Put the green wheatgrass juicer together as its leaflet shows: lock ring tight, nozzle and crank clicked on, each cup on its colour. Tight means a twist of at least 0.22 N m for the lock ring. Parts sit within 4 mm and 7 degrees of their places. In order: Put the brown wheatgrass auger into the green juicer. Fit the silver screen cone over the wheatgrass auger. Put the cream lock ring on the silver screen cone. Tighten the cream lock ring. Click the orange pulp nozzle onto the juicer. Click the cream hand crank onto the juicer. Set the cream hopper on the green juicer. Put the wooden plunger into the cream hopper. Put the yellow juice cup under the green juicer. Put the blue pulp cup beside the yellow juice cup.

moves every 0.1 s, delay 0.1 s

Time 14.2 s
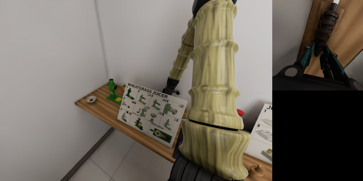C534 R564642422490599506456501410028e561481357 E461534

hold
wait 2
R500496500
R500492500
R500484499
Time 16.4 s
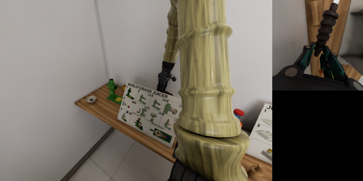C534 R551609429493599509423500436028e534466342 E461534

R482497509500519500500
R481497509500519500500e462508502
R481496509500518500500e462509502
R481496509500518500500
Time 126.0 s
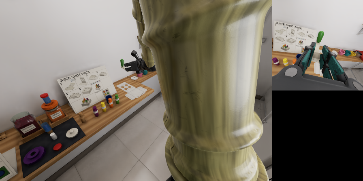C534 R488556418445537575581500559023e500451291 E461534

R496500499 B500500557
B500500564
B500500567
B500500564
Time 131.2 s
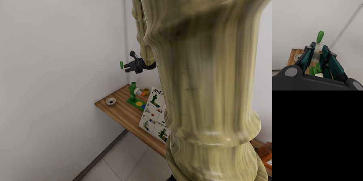C534 R487560421447546571580499560023e502451294 E461534

R491521517487498488500e507503522
R491522518487498488500e502506525
R492522518487498487500e483513523
R493521518487498487500e460521521
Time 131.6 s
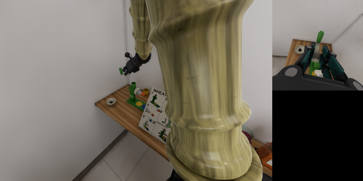C534 R483570429455568558577496563023e504453304 E461534

R491521517487498487500e446529520
R490522517487498487500e443535521
R492523518487498487500e446538523
R493522518488498488500e455539524
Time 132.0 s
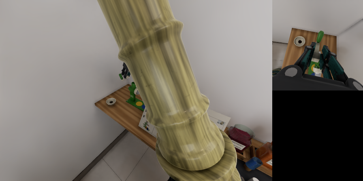C534 R480580437469586541574495567023e483465313 E461534

R493522517488498488500
R492522517487498487500
R492522517487497487500
R492523517487497488500
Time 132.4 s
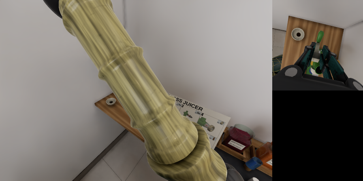C534 R476589445486597521571495571023e465483325 E461534

R494523516488498488500
R495524514488498488500
R494525512487498488500
R495526511487498488500
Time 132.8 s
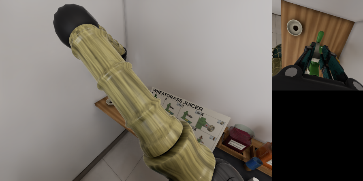C534 R474600452504600501567496574023e458501339 E461534

R496527509487498487500
R497527507487497487500
R501522502490498491500
R506513496495499495500
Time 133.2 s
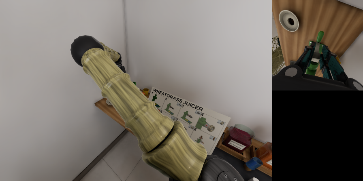C534 R472612456524595481564499577023e456520352 E461534

R507503494498499498500
R503498495
hold
R500501500
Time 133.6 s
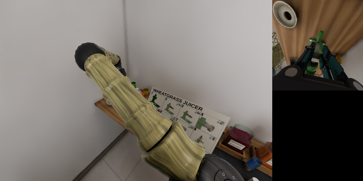C534 R474615455529593477563500578023e455524354 E461534

hold
hold
hold
R501499499
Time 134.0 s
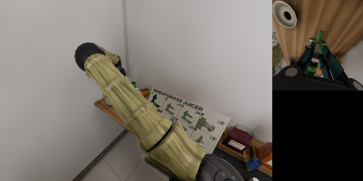C534 R474615454529593477563500578023e455524354 E461534

R502500499
R504500498
R504500496
R504499496
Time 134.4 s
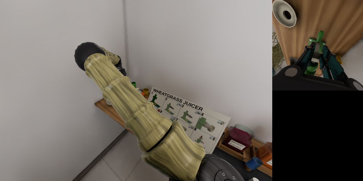C534 R475616454529593476563500578023e455524353 E461534

R504499496
R503500497
R502500498
hold
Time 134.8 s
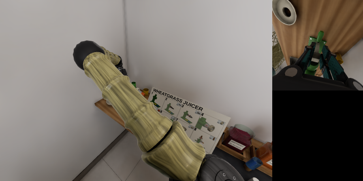C534 R477615453529593477563500578023e455522352 E461534

hold
R501500499
hold
R503500498
R504500496e497499497
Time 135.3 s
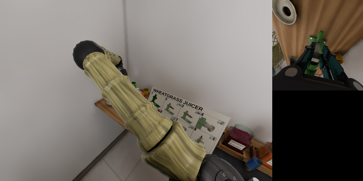C534 R477616452529593476563500578023e455522352 E461534

R505500495e496499496
R505500495
R504500497
R504500497
